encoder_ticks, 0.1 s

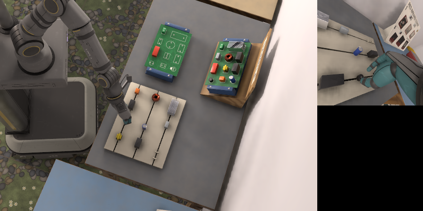R joints -20 31 -56 120 9 12 34, 411 -266 42, 0 1 -100, 38 -92 0, 12, tips 13 22 105, 13 57 105, 5 37 62. Torso joints 498. Base. Camera 437 -818 1687, 6 34 -94, 100 -6 4
1819,2401,1407,3418,2155,2183,2430,12,13,22,105,13,57,105,5,37,62,498,0,0,2048

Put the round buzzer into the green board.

1841,2411,1429,3420,2162,2164,2426,12,13,23,105,13,56,105,5,36,62,498,0,0,2048
